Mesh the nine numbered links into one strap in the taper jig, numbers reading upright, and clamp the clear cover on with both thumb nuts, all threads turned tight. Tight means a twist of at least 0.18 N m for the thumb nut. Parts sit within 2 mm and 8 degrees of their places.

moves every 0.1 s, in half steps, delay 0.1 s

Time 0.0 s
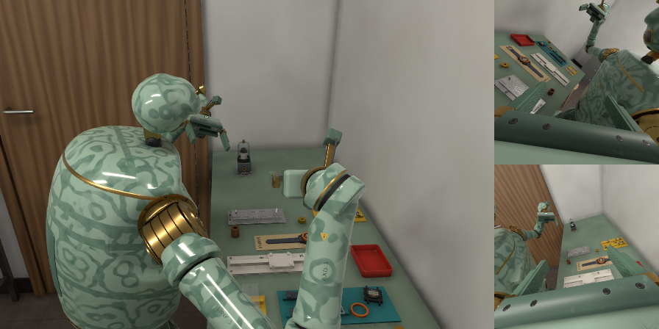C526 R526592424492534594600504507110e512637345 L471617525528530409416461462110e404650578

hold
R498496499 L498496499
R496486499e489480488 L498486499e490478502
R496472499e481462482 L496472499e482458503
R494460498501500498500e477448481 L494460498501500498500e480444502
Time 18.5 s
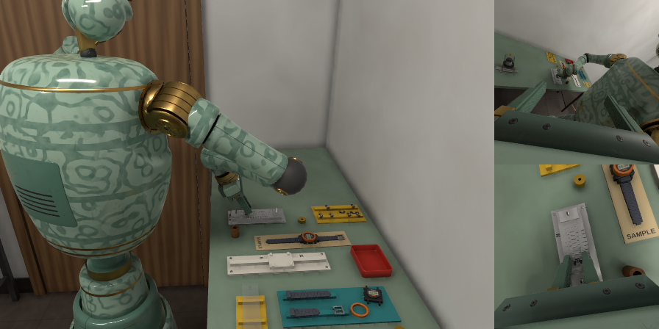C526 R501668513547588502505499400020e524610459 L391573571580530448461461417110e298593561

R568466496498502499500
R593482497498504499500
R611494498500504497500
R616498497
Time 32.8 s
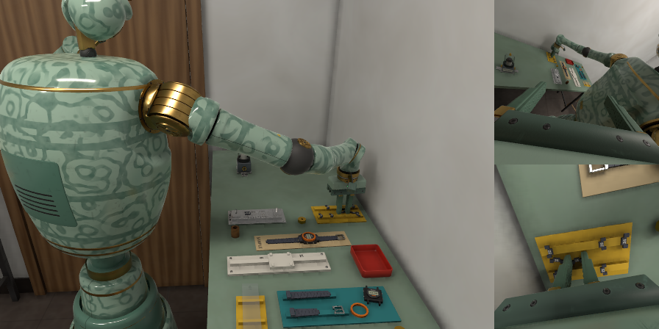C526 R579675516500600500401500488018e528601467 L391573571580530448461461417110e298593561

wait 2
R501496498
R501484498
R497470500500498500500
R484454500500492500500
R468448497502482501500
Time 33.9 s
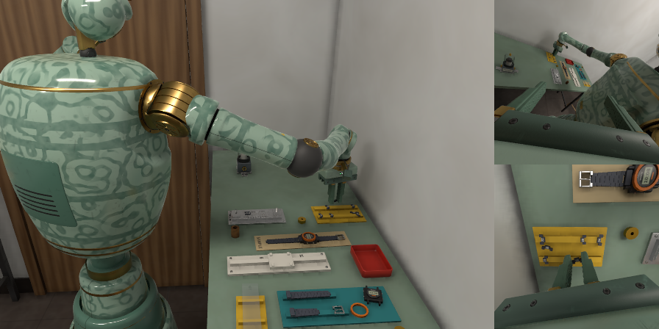C526 R569664515501600500405501468018e531596454 L391573571580530448461461417110e298593561

R414500494500452503500
R417500494500452503500
R417500494499452502500
R416502495499452502500
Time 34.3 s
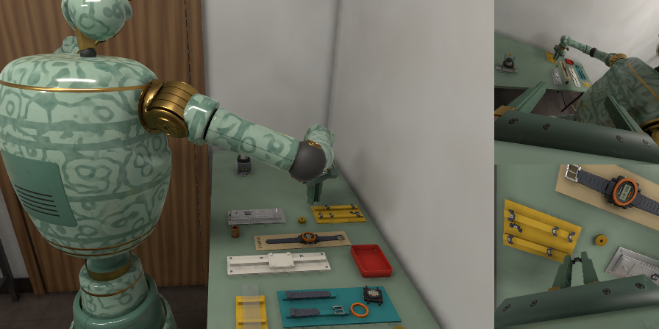C526 R551663515501600500422501438018e531594446 L391573571580530448461461417110e298593561

R416502495499452502500
R416500495502452501500
R416498495502452501500
R419498495499452502500
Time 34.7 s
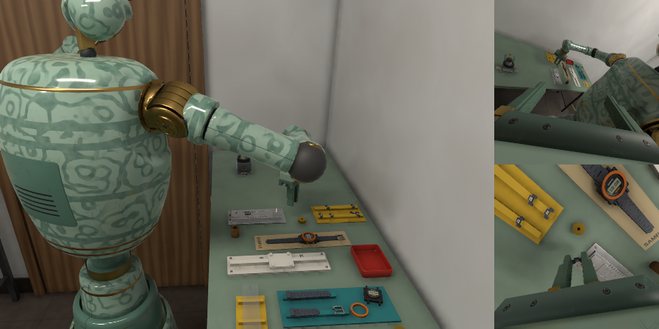C526 R534664514500600500448500415018e531593443 L391573571580530448461461417110e298593561

R419500495499452502500
R419500495500454500500
R421502495500456500500
R431506495500460500500
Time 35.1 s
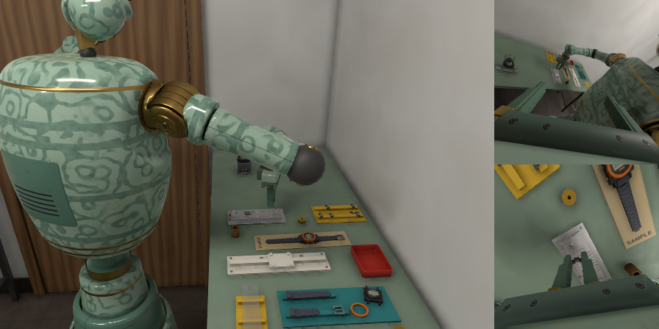C526 R517663513500600500480500402018e530596443 L391573571580530448461461417110e298593561

R449518497500470503500
R466530498500480503500
R483530499
R496522499500496500500
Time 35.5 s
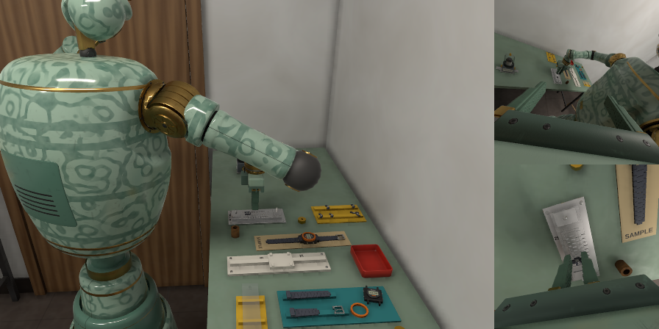C526 R505667513499600500503500400018e529600445 L391573571580530448461461417110e298593561

R500512500
hold
hold
R500500500
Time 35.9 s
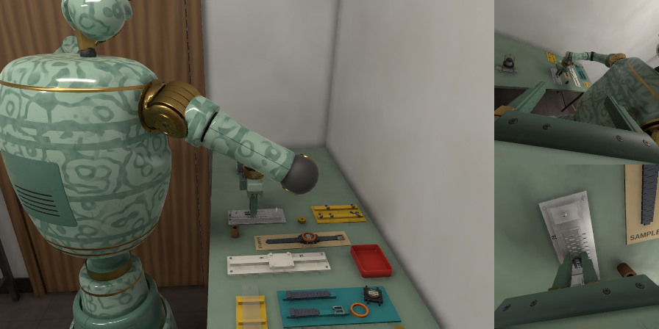C526 R505671513499600500505500400018e528602446 L391573571580530448461461417110e298593561

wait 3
R500502500501502498500
R500506500
R500506500
R500506500
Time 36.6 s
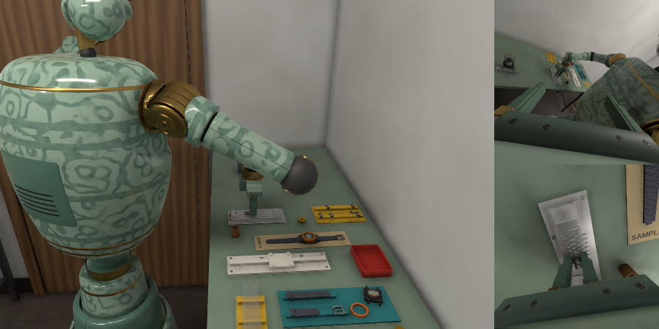C526 R504671513500600500504500400018e527602446 L391573571580530448461461417110e298593561

R500504500
R500504500
hold
hold
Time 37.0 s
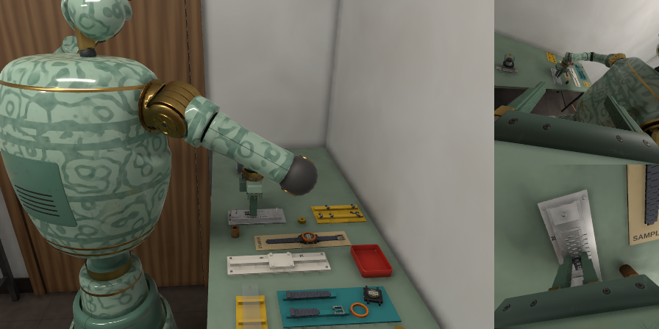C526 R505672513500600500504500400018e527603446 L391573571580530448461461417110e298593561

hold
hold
hold
R500500500
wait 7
R500500500500500500510
R500500500500500500505
hold
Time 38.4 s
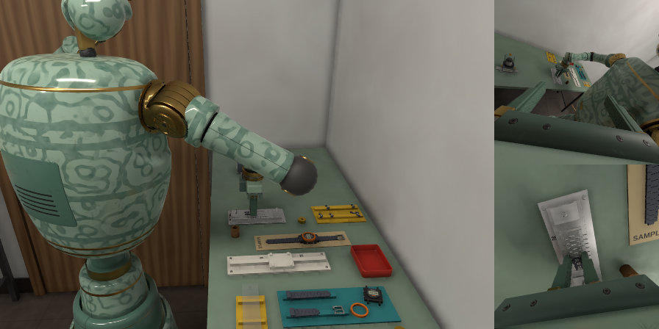C526 R505672513500600500504500400029e527603446 L391573571580530448461461417110e298593561

hold
R500496500
R501488498
R507476498500500497500
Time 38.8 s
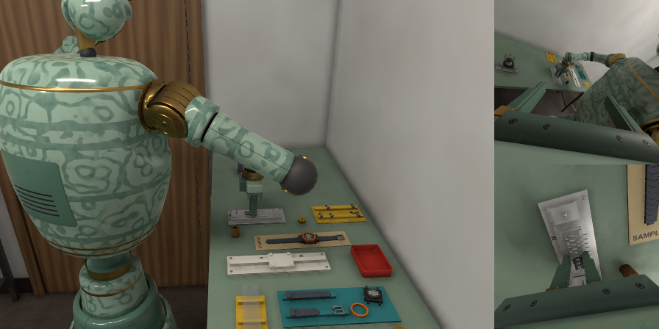C526 R505672513500600500504500400023e527603446 L391573571580530448461461417110e298593561

R525464498501500493500
R548460498502500488503
R578472497501498483500
R595488495501498477500
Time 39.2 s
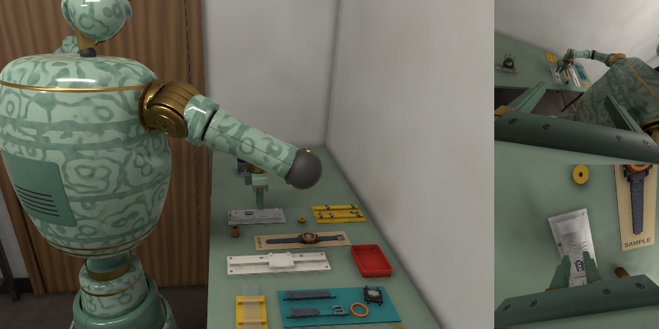C526 R512664513506600501504501400026e529598445 L391573571580530448461461417110e298593561

R603496497502498473500
R605498495502498473500
R605500495502498473500
R605500495503500474500
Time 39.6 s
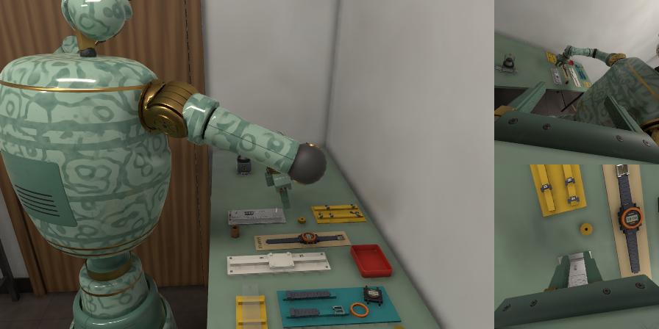C526 R534664512524597502506500400026e531593442 L391573571580530448461461417110e298593561

R605500495503500474500
R605500495503498474500
R599500496502498476500
R586504496502498478500
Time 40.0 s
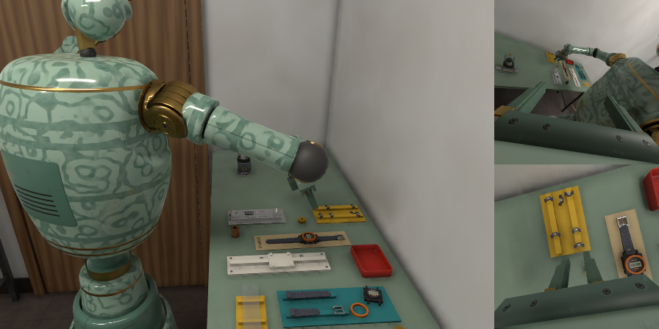C526 R556664510542591503507500400026e531591440 L391573571580530448461461417110e298593561

R567516498502498481500
R545526498500500487500
R523526498501500493500
R507520501
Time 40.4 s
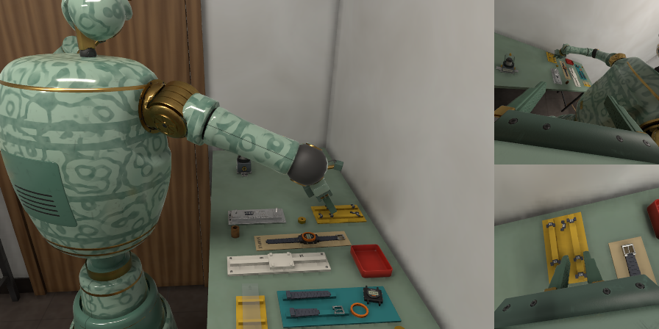C526 R569667510551586503507500400026e531593441 L391573571580530448461461417110e298593561

R500512500
R498506499
hold
hold
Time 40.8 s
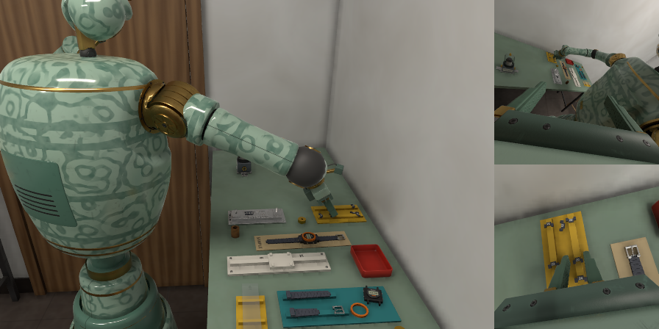C526 R569670510552585504508500400026e530595441 L391573571580530448461461417110e298593561

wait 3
R500504500
R502508501499498502500
R502508501
R500506500
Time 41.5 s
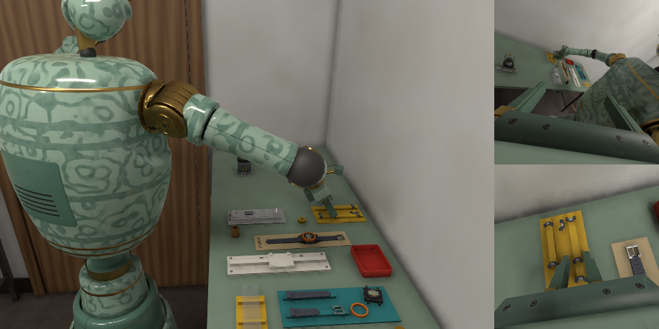C526 R569671510552586504508500400026e530596442 L391573571580530448461461417110e298593561

hold
R500502497
hold
hold
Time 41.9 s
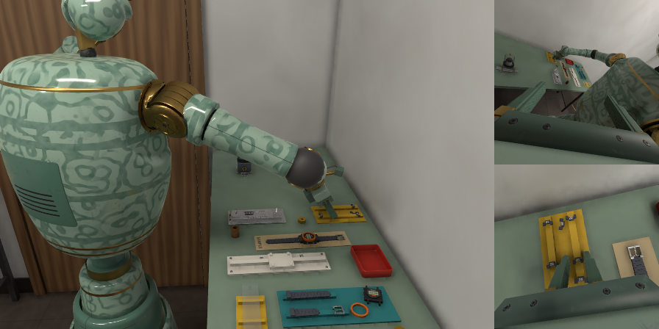C526 R569672510551586504508500400026e530596442 L391573571580530448461461417110e298593561

R500500500500500500490
hold
hold
hold
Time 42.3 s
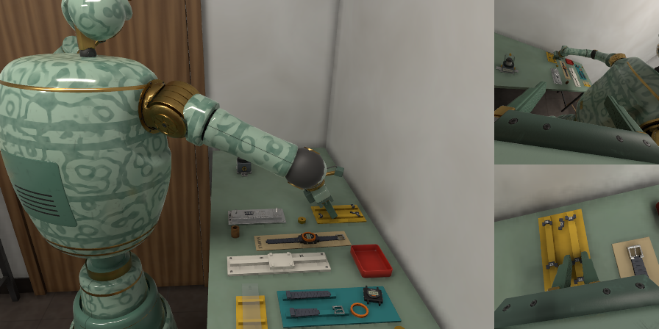C526 R569672510551586504508500400019e530596442 L391573571580530448461461417110e298593561

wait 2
R500498500
R500488500
R496476499
R479466501
R456462500
R431470503500502500500
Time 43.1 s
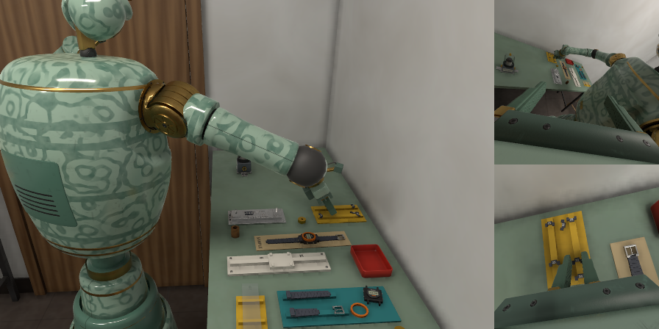C526 R567668510551586504509500400019e530594441 L391573571580530448461461417110e298593561

R409486503
R397496503500502500500
R392500505500502500500
R392500505500504500500
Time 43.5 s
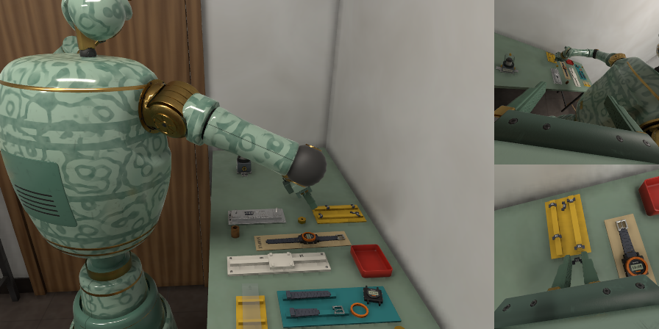C526 R550664511552586504507500400019e530594440 L391573571580530448461461417110e298593561

R392500505
R394500503
R395500505499502502500
R402502502
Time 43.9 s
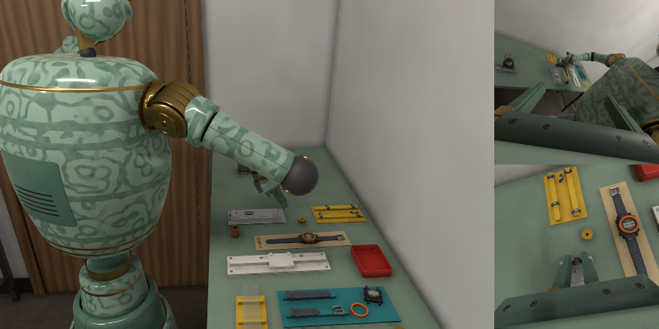C526 R527664512552585503506500400019e527603445 L391573571580530448461461417110e298593561

R414504504500502500500
R435514504
R456524503
R479524501
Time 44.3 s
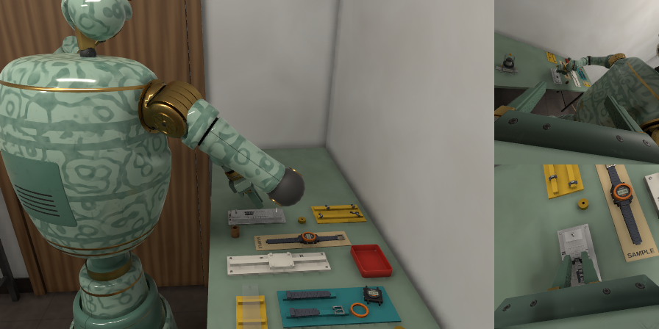C526 R509665513551586503505500400019e521614451 L391573571580530448461461417110e298593561

R491518498
R498512499
R501506498
hold
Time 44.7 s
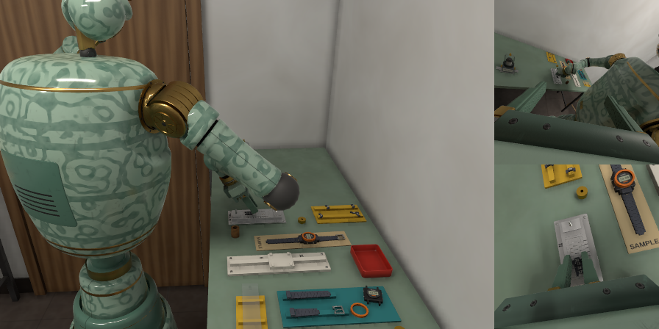C526 R506669513552586502504500400019e518617452 L391573571580530448461461417110e298593561

hold
R500500500
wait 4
R501502498
R501506498
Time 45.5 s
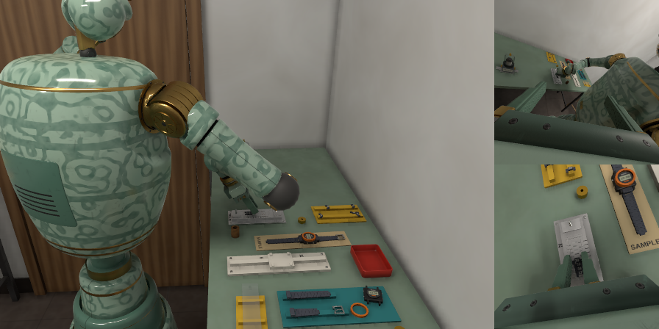C526 R506670513551586502505500400019e518617452 L391573571580530448461461417110e298593561

R498506499
R498504499
R500504500
hold
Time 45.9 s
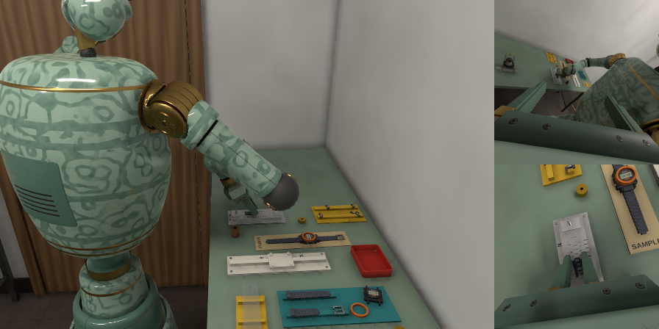C526 R506671513552586502505500400019e518617452 L391573571580530448461461417110e298593561

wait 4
R500500500
hold
hold
hold
R500500500500500500504
hold
hold
hold
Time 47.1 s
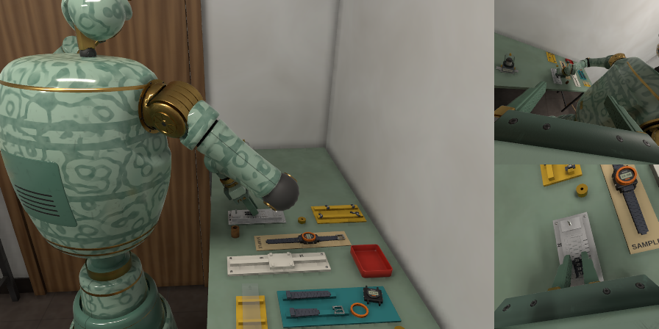C526 R506671513551586502505500400019e518617452 L391573571580530448461461417110e298593561

hold
hold
R501496498
R501484498
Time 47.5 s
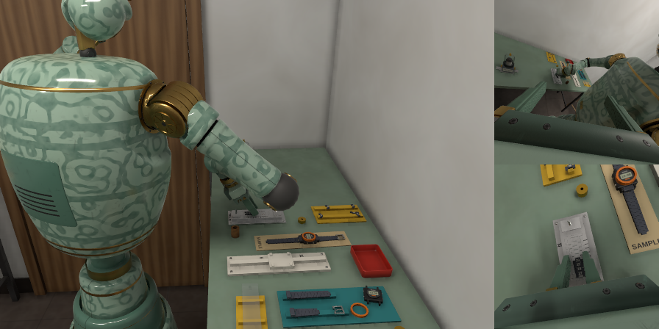C526 R506671513551586502505500400023e518617452 L391573571580530448461461417110e298593561

R513472500500500500504
R536464504
R565468509500502500500
R591480512501502498500
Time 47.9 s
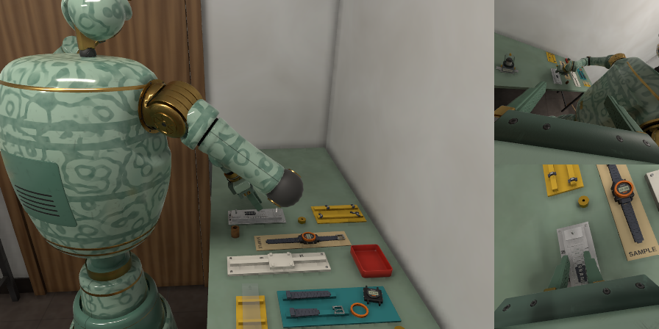C526 R512665514551586502504500400027e521614451 L391573571580530448461461417110e298593561

R608494514500502497500
R615498514
R615498514501502498500
R615498514501502498500
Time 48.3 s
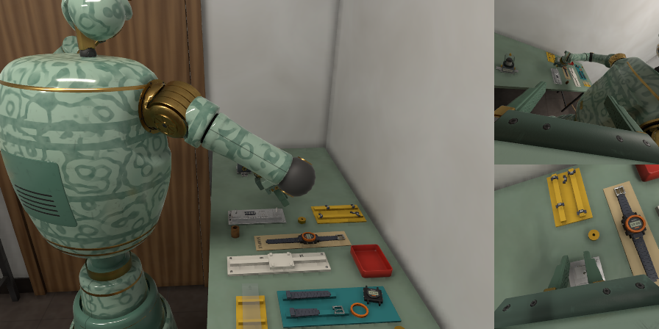C526 R534664516552585501503499400027e526605448 L391573571580530448461461417110e298593561

R615498514501502498500
R617500516501502498500
R617500516501502498500
R614500516500502497500
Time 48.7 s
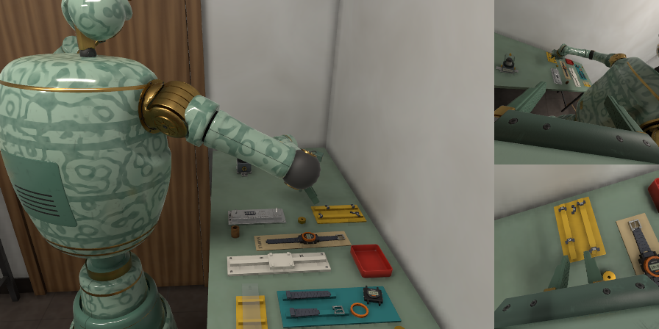C526 R559663519553585500501500400027e529600448 L391573571580530448461461417110e298593561

R612498515
R607498515501502498500
R592504511
R570518509501500496500
